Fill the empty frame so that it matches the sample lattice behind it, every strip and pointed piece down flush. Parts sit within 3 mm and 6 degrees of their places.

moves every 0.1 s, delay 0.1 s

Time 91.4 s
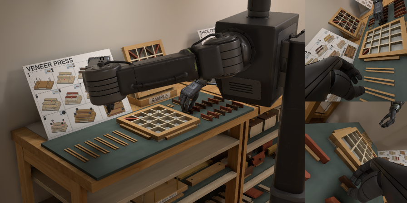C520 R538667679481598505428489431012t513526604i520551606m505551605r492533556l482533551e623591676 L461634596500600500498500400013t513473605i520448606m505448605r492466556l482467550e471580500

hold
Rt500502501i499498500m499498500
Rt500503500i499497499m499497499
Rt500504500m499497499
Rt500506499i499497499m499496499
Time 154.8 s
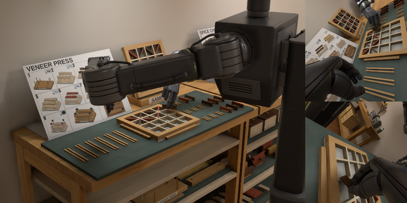C520 R517658666473596495496494400002t512531605i517546604m504546604r492533556l482533551e595592679 L461634596500600500498500400013t513473605i520448606m505448605r492466556l482467550e471580500

hold
hold
hold
R501502500500501500500
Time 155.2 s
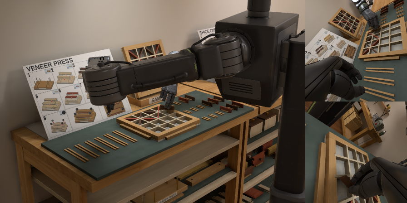C520 R515659666472596495500495400002t512531605i517546604m504546604r492533556l482533551e593593679 L462634596500600500498500400013t513473605i520448606m505448605r492466556l482467550e471580499

R501505500500502500500
R501506500
R501505499
R502504499
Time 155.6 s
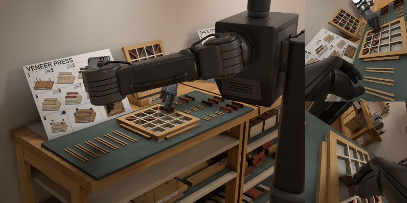C520 R515660666472596495498495400002t512531605i517546604m504546604r492533556l482533551e593594678 L461634596500600500498500400013t513473605i520448606m505448605r492466556l482467550e471580500

R503504499
R502504500
R502503500e496499500
R501503499500500499500
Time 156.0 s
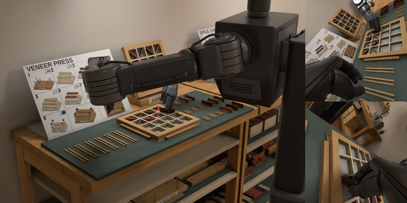C520 R515662666472596495498495400002t512531605i517546604m504546604r492533556l482533551e593594678 L461634596500600500498500400013t513473605i520448606m505448605r492466556l482467550e471580500

R500504498500500497500
R499506498500500495500
R499507499500500494500
R499507499500500494500
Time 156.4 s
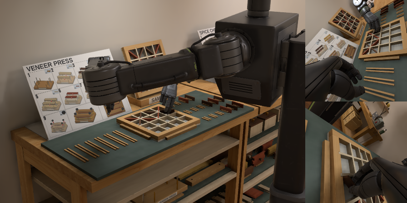C520 R515664666476597495498494400002t511531605i517546604m504546604r492533556l482533551e591594678 L461634596500600500498500400013t513473605i520448606m505448605r492466556l482467550e471580500

R499506500500500495500
R500504499
hold
hold
